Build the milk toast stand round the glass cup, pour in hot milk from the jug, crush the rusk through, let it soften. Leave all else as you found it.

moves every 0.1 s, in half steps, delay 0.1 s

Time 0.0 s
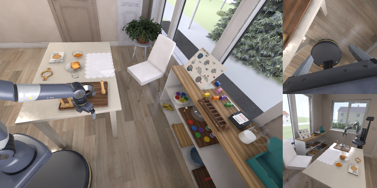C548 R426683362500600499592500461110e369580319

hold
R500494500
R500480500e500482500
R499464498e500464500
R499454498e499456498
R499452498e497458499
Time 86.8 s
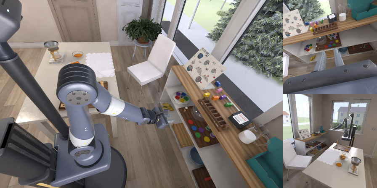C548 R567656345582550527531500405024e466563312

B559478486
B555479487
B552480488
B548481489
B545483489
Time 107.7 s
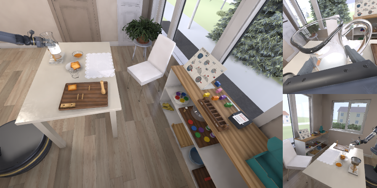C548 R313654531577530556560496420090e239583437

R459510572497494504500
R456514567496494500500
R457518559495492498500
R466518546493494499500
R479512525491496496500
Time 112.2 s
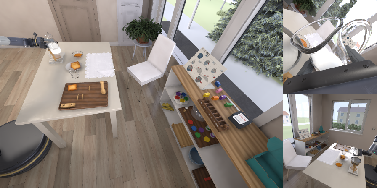C548 R294674561591515539529410467090e227618468

hold
R495494503497500495500
R492492507494500494500
R493492504494500494500
R498492501494500494500
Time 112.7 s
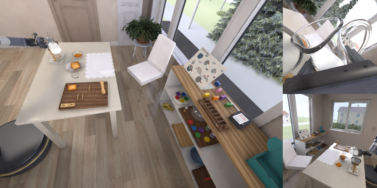C548 R293673562591514538527409469090e227620469

R499494498494500494500
R499494498494500494500
R499496498494500494500
R498496496495500496500
R498496496495500496500
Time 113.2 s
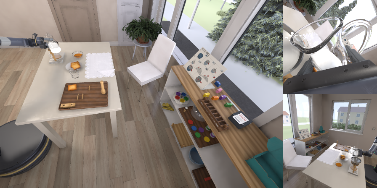C548 R293674562592512537523406473090e226622469

hold
R501498497498500496500
hold
R498496496498500496500
R498496496496500497500
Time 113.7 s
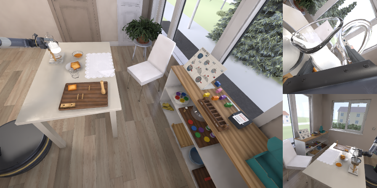C548 R293674562592511537521406475090e226622470

hold
R501496497498500496500
hold
hold
R502494495496500497500
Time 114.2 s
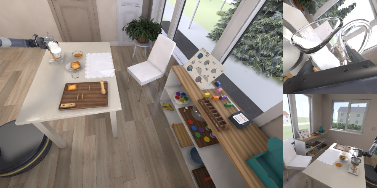C548 R293674562592510537520405476090e226623470

R502494495
R502492495498500496500
R500492496498500496500
hold
R502494495
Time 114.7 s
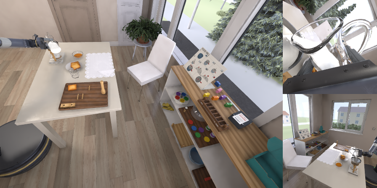C548 R293674562592509537518404478090e227623470

R502492495498500496500
hold
R500494496496500497500
R500494496
R502492495498500496500
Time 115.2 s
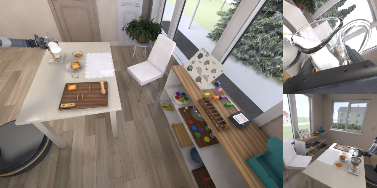C548 R294674561593509537517404480090e227622470

hold
R500494496498500496500
hold
R498494496496500497500
R501492497
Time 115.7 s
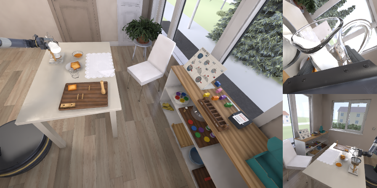C548 R294674561593508537516403481090e227623470

R501492497
R500494496498500496500
R498494496
R499494498498500496500
hold
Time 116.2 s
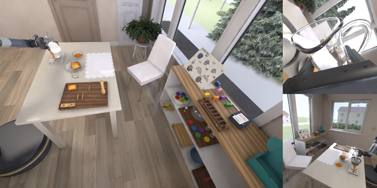C548 R294673561593507536514402483090e227623470

R500494496496500497500
R500492496
hold
R499494498499500498500
R499494498498500496500
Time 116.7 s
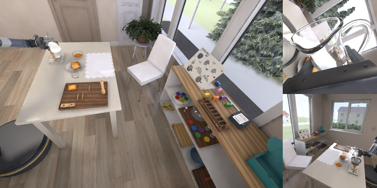C548 R294673561593507536513402485090e227623470

hold
R500494496498500496500
R500492496496500497500
hold
R499494498499500498500
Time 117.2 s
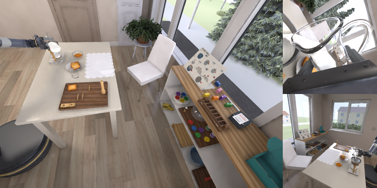C548 R294672561593506536512402487090e227623470

R499494498498500496500
hold
R500494496498500496500
R500494496
R500494496496500497500
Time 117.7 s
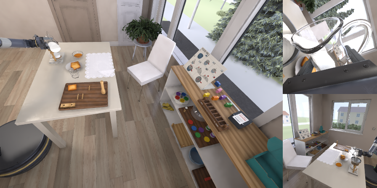C548 R294672561593505536510401488090e227623470

hold
hold
R499494498498500496500
R499492498
hold
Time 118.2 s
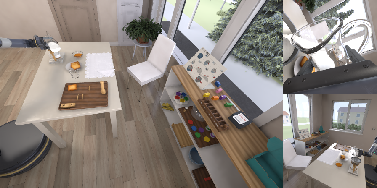C548 R294672561593504536508401490090e227623470

R500494496498500496500
hold
hold
R499494498
hold
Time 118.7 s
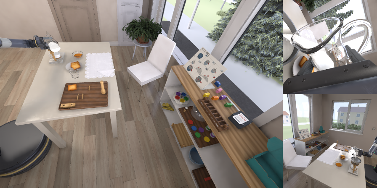C548 R294671561593503536507401490090e227623470

hold
hold
hold
hold
hold
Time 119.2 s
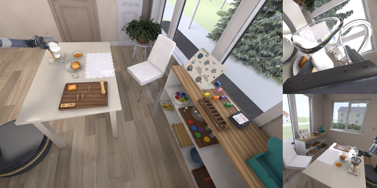C548 R294671561593503536507401490090e227623470

hold
hold
hold
hold
R501496497500500500500
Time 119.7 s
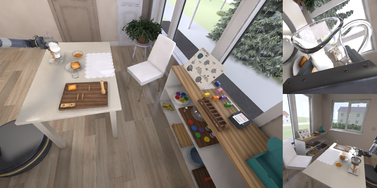C548 R294671561593503536507401490090e227623470

R501498497502500504500
R500500496508500507500
R498502496514500513500
R497504499518500517500
R498500501517500516500
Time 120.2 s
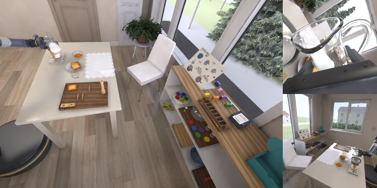C548 R294673561593509537518404481090e227622469

R498498501516500512500
R497498499516500512500
R500500496517500514500
R503500494517500514500
R502498492516500512500
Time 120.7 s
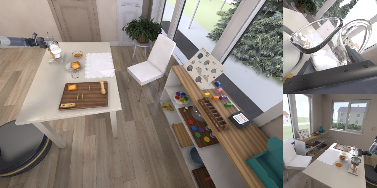C548 R294674562591516539529410467090e227620469

R502498492513500511500
R502496492512500509500
R504494491512500509500
R504492491515500510500
R506492490518500513500
